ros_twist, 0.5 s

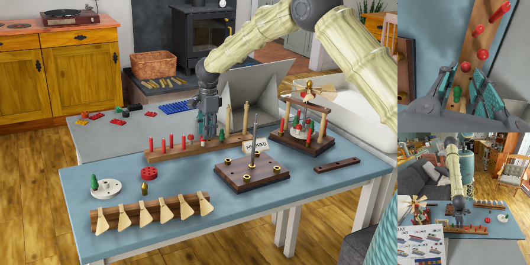R 870 -443 79, 0 -1 -100, 87 -50 0, 36. Base. Camera 126 570 705, 55 -71 -45, -79 -62 1

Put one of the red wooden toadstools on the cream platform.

twist: {linear: {x: 0.000, y: 0.000, z: -0.036}, angular: {x: 0.00, y: 0.00, z: 0.00}}
gripper: {position: 0.036}
cmd_vel: {linear: {x: 0.000, y: 0.000}, angular: {z: 0.000}}
